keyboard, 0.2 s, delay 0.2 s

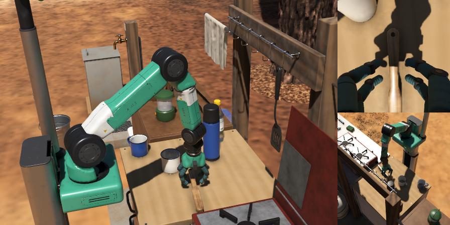R 48 1025 1433, -2 98 21, 100 0 9, 45, tips 18 -31 146, 18 31 147, -18 31 147, -18 -31 146. Camera 1072, -2 45 89, 100 5 0

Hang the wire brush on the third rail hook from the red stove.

> f1 s1
